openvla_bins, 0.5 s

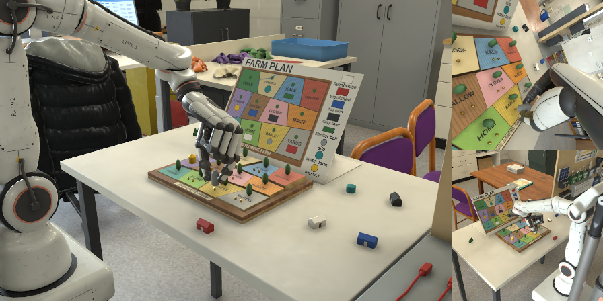R -27 57 1039, -12 99 1, 92 11 -39, 2, tips 20 51 176, 23 85 178, 9 64 89, -15 61 79, -31 59 72. Base. Camera 1284, -1 -93 -35

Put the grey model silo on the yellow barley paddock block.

127 135 131 125 130 124 0 128 128 128 128 128 128 128 128 128 128 128 128 128 128 128 128 128 128
